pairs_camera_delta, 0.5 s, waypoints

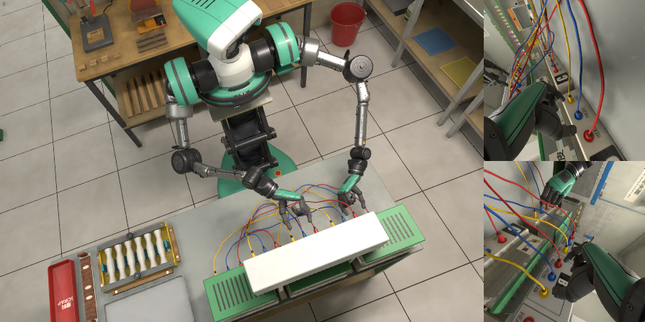R 196 210 1121, 32 94 -7, 94 -31 11, 38, tips 15 10 124, 15 83 125, 7 44 74, -10 39 65, -21 38 59. L 447 191 1305, 38 92 -7, 93 -38 0, 38, tips 15 -11 125, 15 -83 126, 7 -44 74, -10 -40 66, -21 -39 59. Base. Camera 1370, -12 -45 -88

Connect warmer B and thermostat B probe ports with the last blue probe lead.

R: position x=-50 y=-90 z=+27 rotation rx=+0.0 ry=+0.0 rz=+0.1 grip=+2 thumb thumb_x=+0 thumb_y=-1 thumb_z=+0 index index_x=+0 index_y=+1 index_z=+0 middle middle_x=+0 middle_y=-1 middle_z=+1 ring ring_x=+0 ring_y=+0 ring_z=+0 little little_x=+0 little_y=+0 little_z=+0 | L: position x=-24 y=-106 z=-7 rotation rx=-0.1 ry=+0.0 rz=+0.1 grip=+2 thumb thumb_x=+0 thumb_y=+2 thumb_z=+0 index index_x=+0 index_y=-1 index_z=+0 ring ring_x=+0 ring_y=-1 ring_z=-1 little little_x=+0 little_y=+0 little_z=+0 | base forward=+1 left=+0 turn_left=+0.0
